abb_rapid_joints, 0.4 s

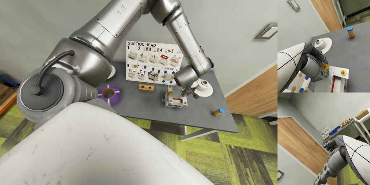R joints 165 91 113 140 -61 -89 -116, 378 -479 326, 94 30 -17, 31 -95 6, 104, tips 9 -10 133, 25 112 135, 7 113 135, -11 113 131. L joints 106 35 -113 111 -130 48 -78, 545 2 117, 0 0 -100, -94 35 0, 16, tips 16 -34 133, 26 -66 135, 7 -66 135, -11 -47 60. Torso joints 784. Base. Head 38 57. Camera 109 41 620, 43 34 -83, 62 -79 0
T_ROB_R: MoveAbsJ [164.5,90.8,112.9,139.9,-60.9,-88.7,-116.0], vmax, fine, tool0;
T_ROB_R: g_MoveTo 103.7;
T_ROB_R: Set_thumb [8.8,-10.0,133.1];
T_ROB_R: Set_index [24.9,112.2,134.9];
T_ROB_R: Set_middle [6.5,112.7,135.3];
T_ROB_R: Set_ring [-11.4,113.1,131.3];
T_ROB_L: MoveAbsJ [106.3,34.6,-112.6,111.5,-130.4,48.0,-78.1], vmax, fine, tool0;
T_ROB_L: g_MoveTo 16.4;
T_ROB_L: Set_thumb [15.9,-33.8,133.4];
T_ROB_L: Set_index [26.2,-66.4,135.1];
T_ROB_L: Set_middle [7.0,-66.4,134.7];
T_ROB_L: Set_ring [-10.6,-47.0,60.1];
Set_torso [784.2];
Set_base [0.0,0.0,0.0];
Set_head [38.1,56.5];

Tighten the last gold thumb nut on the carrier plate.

T_ROB_R: MoveAbsJ [164.6,90.5,112.8,139.8,-60.8,-88.6,-115.6], vmax, fine, tool0;
T_ROB_L: MoveAbsJ [116.2,31.3,-131.8,102.5,-132.7,-0.9,-107.3], vmax, fine, tool0;
T_ROB_L: g_MoveTo 1.7;
T_ROB_L: Set_thumb [16.7,-51.1,128.0];
T_ROB_L: Set_index [24.0,-58.2,132.1];
T_ROB_L: Set_middle [6.7,-59.0,131.9];
T_ROB_L: Set_ring [-10.6,-46.4,60.2];
Set_torso [782.7];
Set_base [0.0,-0.1,0.0];
Set_head [37.9,56.5];
